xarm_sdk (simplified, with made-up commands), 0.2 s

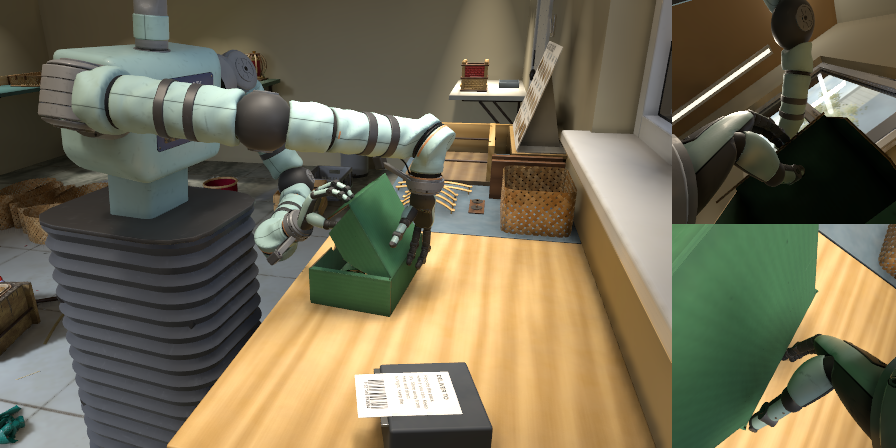R 554 -28 889, -21 -62 -76, 22 73 -65, 81, tips 13 -11 103, 18 79 107, 4 90 105. L 440 -19 952, 99 -17 -1, -1 1 -100, 36, tips 13 -17 104, 18 -64 104, 4 -67 104. Base. Camera 761 -897 1279, -34 87 -35, 93 35 -2
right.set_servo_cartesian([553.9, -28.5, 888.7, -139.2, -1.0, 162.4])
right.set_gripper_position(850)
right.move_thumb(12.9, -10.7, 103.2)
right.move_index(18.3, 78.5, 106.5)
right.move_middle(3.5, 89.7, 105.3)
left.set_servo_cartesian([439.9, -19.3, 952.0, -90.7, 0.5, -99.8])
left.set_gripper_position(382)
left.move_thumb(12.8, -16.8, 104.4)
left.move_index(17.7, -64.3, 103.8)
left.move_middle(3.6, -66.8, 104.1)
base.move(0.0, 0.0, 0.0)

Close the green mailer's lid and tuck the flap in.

right.set_servo_cartesian([549.9, -24.2, 889.5, -135.9, -0.5, 153.4])
right.set_gripper_position(844)
right.move_thumb(12.8, -10.6, 103.2)
right.move_index(19.5, 78.9, 106.5)
right.move_middle(3.6, 89.8, 105.3)
left.set_servo_cartesian([442.3, -18.1, 950.9, -91.1, 0.3, -99.5])
left.set_gripper_position(199)
left.move_thumb(12.8, -17.2, 104.5)
left.move_index(17.8, -60.4, 105.3)
left.move_middle(2.0, -59.3, 103.0)
base.move(0.1, 0.1, 0.0)
